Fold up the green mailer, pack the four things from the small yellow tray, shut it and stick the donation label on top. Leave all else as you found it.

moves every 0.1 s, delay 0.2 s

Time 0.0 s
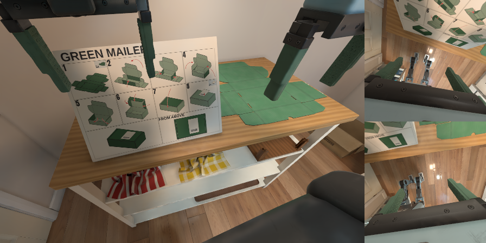C546 R543532299499600500595501532110e612484266 L469528298500600500594500533110e408497256 E481546

hold
R500498500 L500498500e500502503
R500492499e499490496 L500492499e500504507
R500485499e498482493 L501485499e502501508
R500478499501500500500e498478493 L500478499501500500500e504496507
R500473500e498476493 L500473499e506491506
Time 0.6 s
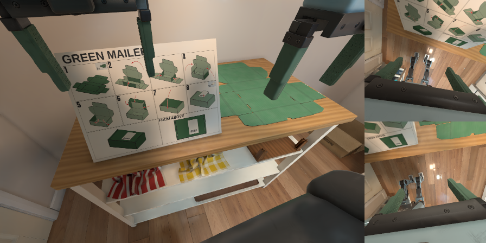C546 R543531300499600500595501532110e611483265 L469527299500600500594500533110e408500259 E481546

R500476500e498476494 L500476500e505488504
R500480500e499477495 L500480500500500501500e504486502
R500481500e499478496 L500481500e504485501
R500480499e499478496 L501480500e503485500
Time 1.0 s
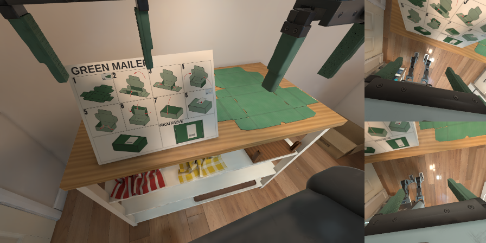C546 R542530302499600501595500532110e609482265 L468526301500600501594500533110e409505263 E481546

R500480499e500477495 L501480499e503484499
R500480500e499476495 L500480499e503483498
R500480500e499476495 L500480500e503482497
R500481500e499476496 L500481500e503482496
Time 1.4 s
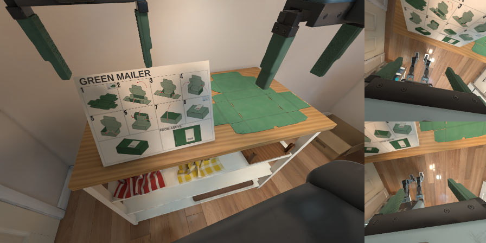C546 R541530306499600501595500532110e607482267 L467526304499600501594500533110e409507266 E481546

R500482501e499476497 L500483501e502482496
R499487501e498476498 L499487502e501484495
R499495502499500500500e498482500 L499495502499500499500e500490496
R500501502 L499502502
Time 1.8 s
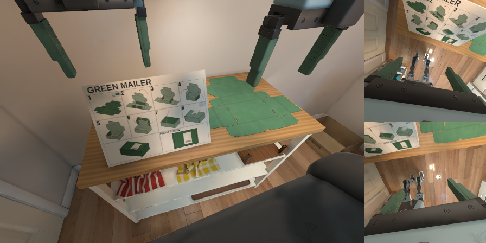C546 R539533311499600501595500532110e604482271 L465529310500600501594500533110e408510270 E481546

hold
hold
hold
hold
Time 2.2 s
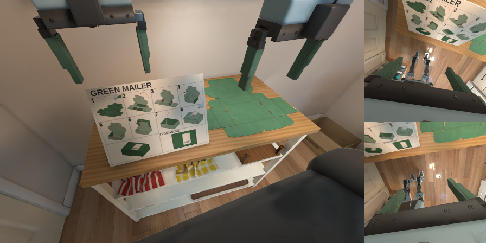C546 R539536313499600500595501532110e604482273 L464532312500600500594499533110e407512271 E481546

hold
B500498500
B500495500
B500493499
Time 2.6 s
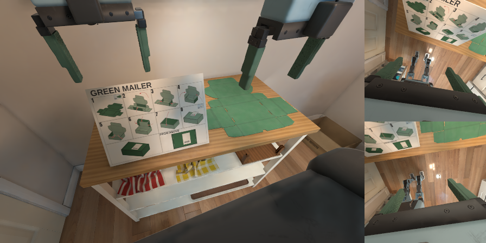C546 R539536313499600500595500532110e604482273 L464532312501600500594499533110e408512271 E481546

B500491499
B500488499
B501486499
B501484499
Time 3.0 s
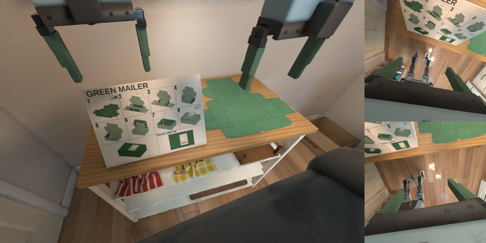C546 R539536313499600500595500532110e604482273 L464532312500600501594499533110e408512271 E481546

B500482498
B500479498
B501477498
B501476498
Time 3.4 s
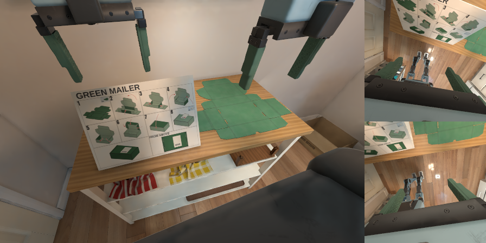C546 R539536313499600500595500532110e604482273 L464532312500600501594499533110e408512271 E481546

B501474498
B501472498
B500470498
B500469497
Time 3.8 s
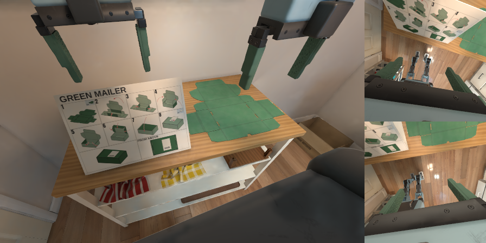C546 R539536313499600500595500532110e604482273 L464532312500600501594499533110e408512271 E481546

B501467497
B501466497
B501465497
B501464497
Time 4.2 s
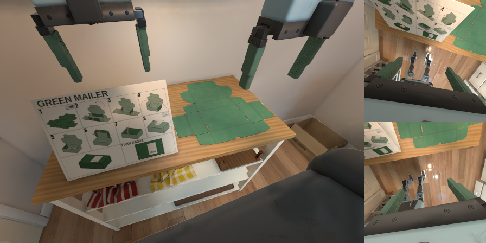C546 R539536313499600500595501532110e604482273 L464532312500600501594499533110e408512271 E481546

B501462497
R500500500 B501462497
B501462497
B501461496
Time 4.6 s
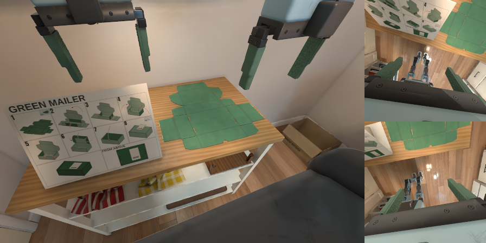C546 R539536313499600500595501532110e604482273 L464532312500600501594499533110e407512271 E481546

B501460496
B501460497
B501460497
B500461497
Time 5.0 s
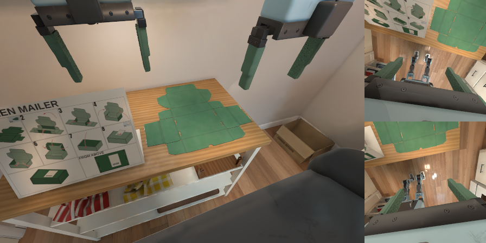C546 R538536313499600500595501532110e604482273 L464532312500600501594499533110e408512271 E481546

B500461497
B501461497
B501462496
B501463496
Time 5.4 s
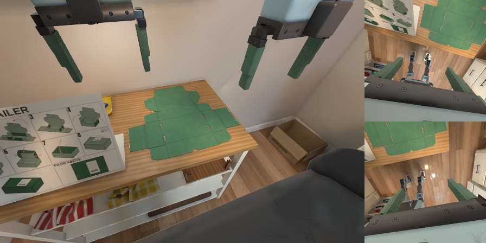C546 R539536313499600500595501532110e604482273 L464532312500600501594499533110e408512271 E481546

B501463497
B501464498
B501466497
B501467497
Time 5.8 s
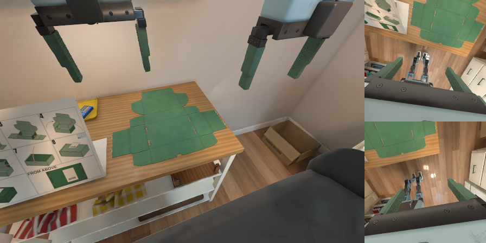C546 R539536313499600500595501532110e604482273 L464532312500600501594499533110e408512271 E481546

B501468497
B501470498
B500471498
B500473498
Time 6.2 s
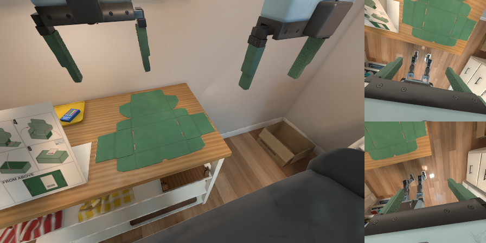C546 R538536313499600500595501532110e604482273 L464532312500600501594500533110e407512271 E481546

B501475497
B501477498
B500479498
B500481498
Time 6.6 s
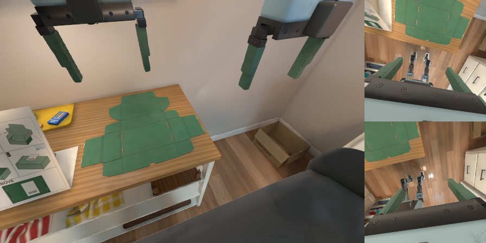C546 R538536313499600500595501532110e604482273 L464532312500600501594500533110e407512271 E481546

B501483499
B501485499
B500487499
B500490499
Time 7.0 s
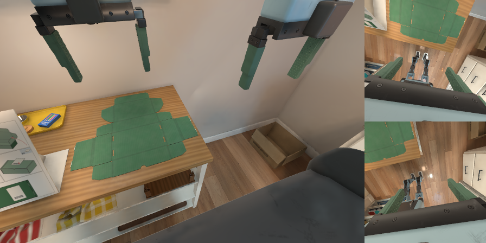C546 R538536313499600500595501532110e604482273 L464532312500600501594500533110e407512271 E481546

B500492499
B500495500
B500497500
hold
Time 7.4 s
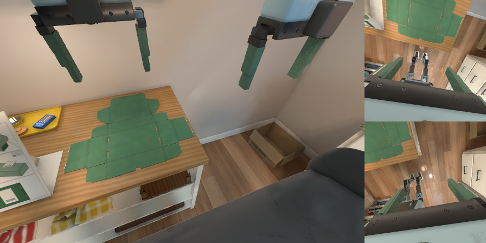C546 R538536313499600500595501532110e603482273 L464532312500600501594500533110e407512271 E481546

hold
hold
E507500
E529498
E561496
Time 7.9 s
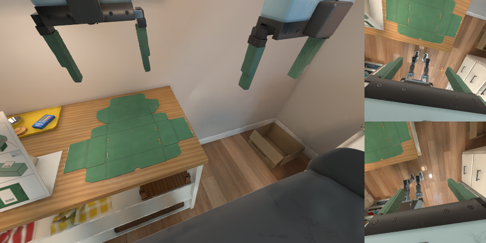C546 R539536313499600500595501532110e604482272 L465532312500600501595499532110e408512271 E481546

E591495
E606494
E601495
E576496
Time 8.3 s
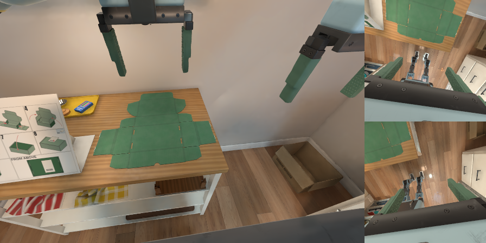C545 R563536294499600500600501500110e612483235 L493532317501600500600499500110e426512297 E500545

hold
hold
hold
hold
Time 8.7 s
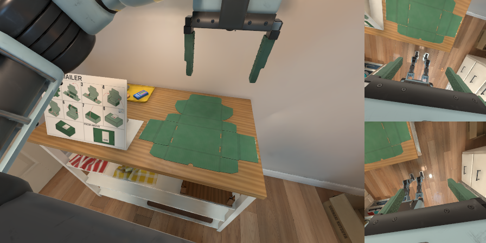C544 R578536274500600501597501474110e609483204 L515533314501600500597499475110e445512312 E515544

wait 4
L501500499
L502501498499499498500
L504501496497499497500
L506501495496499496500e498500501
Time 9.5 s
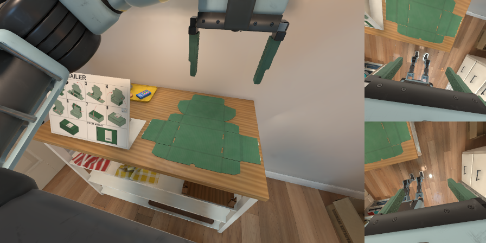C544 R578536274500600501596501473110e609483204 L516533314502600500597498475110e446513313 E515544

L508501493495498495500e497499500
L509501491494497493500e496502502
L511501490493496492500e495502502
L512500489492495492500e496503502
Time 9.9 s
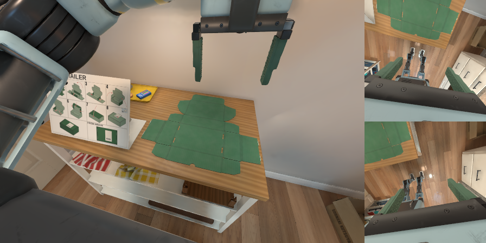C544 R578537274500600501596501473110e609483204 L520533311510599492597489478110e445513313 E515544

L514498486490495491500e496503502
L515498484488495490500e493502502
L516495483487493489500e492502502
L517491482485492489500e493506503
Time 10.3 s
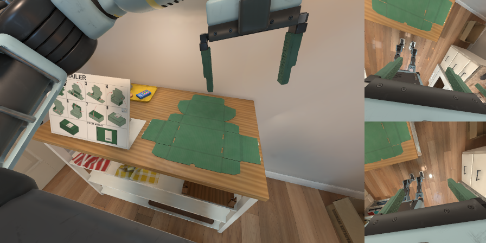C544 R578536274500600501596501473110e609483204 L525533305524595479596474488110e442514314 E515544

L517489481483491489500e492506503
L517487481481490489500e491505503
L517481481479490488500e489503502
L516479482477489489500e489506503
